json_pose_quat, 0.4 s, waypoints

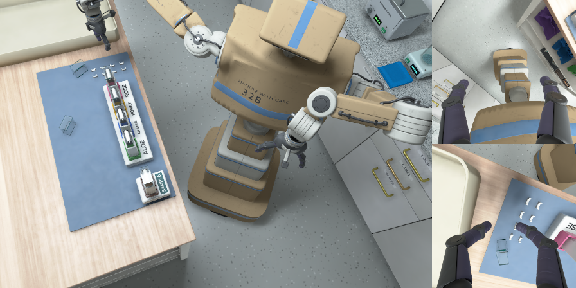R -53 -738 111, 0 0 -100, 54 84 1, 44, tips 0 -31 146, 0 30 146. L 270 84 311, 0 0 -100, 0 -100 0, 126, tips 0 75 146, 0 -74 147. Base. Camera 725 -76 1269, -40 -4 -91, -32 94 10
{"right": {"position": [-0.053, -0.738, 0.111], "rotation": [0.001, 0.281, 0.960, 0.002], "gripper": 0.044, "thumb": [0.000, -0.031, 0.146], "index": [0.000, 0.030, 0.146]}, "left": {"position": [0.270, 0.084, 0.311], "rotation": [0.001, -1.000, 0.000, 0.001], "gripper": 0.126, "thumb": [0.000, 0.075, 0.146], "index": [0.000, -0.074, 0.147]}, "base": [0.000, 0.000, 0.000]}

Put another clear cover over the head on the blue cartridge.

{"right": {"position": [-0.057, -0.741, 0.101], "rotation": [0.000, 0.309, 0.951, -0.002], "gripper": 0.045}}
